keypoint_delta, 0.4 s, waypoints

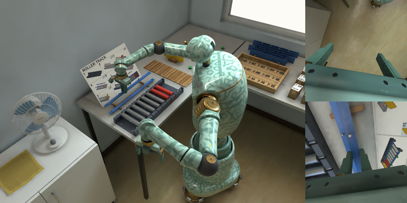R -255 1115 1305, -1 100 0, -77 -1 64, 19. L -65 1030 702, -1 100 1, 92 1 -39, 110. Base. Camera 1998, -3 69 73, 100 5 0

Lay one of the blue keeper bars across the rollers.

R569490421487500512516500488 L500500500 B500500500
